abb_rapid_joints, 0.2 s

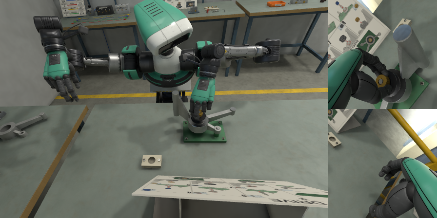R joints 146 63 -79 92 -82 96 -162, 538 -298 243, 0 0 -100, 97 26 0, 62, tips 15 8 124, 24 85 126, 6 86 125, -10 40 66, -21 39 59. L joints 145 57 -93 116 94 -77 40, 523 136 117, 0 2 -100, -93 37 1, 19, tips 16 -31 124, 23 -62 125, 6 -68 125, -10 -40 59, -21 -40 54. Torso joints 86. Base. Camera 980 76 573, -72 -11 -69, -6 99 -9
T_ROB_R: MoveAbsJ [146.2,63.1,-78.7,91.9,-82.2,96.1,-162.2], vmax, fine, tool0;
T_ROB_R: g_MoveTo 62.3;
T_ROB_R: Set_thumb [14.8,8.1,124.3];
T_ROB_R: Set_index [23.9,85.3,125.8];
T_ROB_R: Set_middle [6.1,85.5,125.5];
T_ROB_R: Set_ring [-9.7,40.0,66.0];
T_ROB_R: Set_little [-21.1,38.6,59.2];
T_ROB_L: MoveAbsJ [144.6,57.1,-92.6,116.2,94.3,-77.0,39.8], vmax, fine, tool0;
T_ROB_L: g_MoveTo 19.5;
T_ROB_L: Set_thumb [15.8,-30.6,124.1];
T_ROB_L: Set_index [23.1,-61.9,124.9];
T_ROB_L: Set_middle [5.9,-68.2,125.1];
T_ROB_L: Set_ring [-9.5,-40.3,59.0];
T_ROB_L: Set_little [-21.0,-39.6,53.7];
Set_torso [86.4];
Set_base [0.0,0.0,0.0];

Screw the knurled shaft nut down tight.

T_ROB_R: MoveAbsJ [146.1,63.1,-78.7,91.8,-82.3,96.0,-162.3], vmax, fine, tool0;
T_ROB_R: g_MoveTo 62.6;
T_ROB_R: Set_thumb [14.8,8.1,124.4];
T_ROB_R: Set_index [23.9,85.4,125.8];
T_ROB_R: Set_middle [6.1,86.1,125.5];
T_ROB_R: Set_ring [-9.7,39.9,66.0];
T_ROB_R: Set_little [-21.0,38.9,58.5];
T_ROB_L: MoveAbsJ [137.0,58.6,-87.2,108.3,109.9,-72.6,2.2], vmax, fine, tool0;
T_ROB_L: g_MoveTo 4.5;
T_ROB_L: Set_thumb [14.6,-43.3,120.0];
T_ROB_L: Set_index [22.4,-57.6,123.8];
T_ROB_L: Set_middle [6.2,-63.0,123.3];
T_ROB_L: Set_ring [-9.5,-40.9,57.3];
T_ROB_L: Set_little [-20.8,-40.0,52.5];
Set_base [0.1,0.0,0.0];
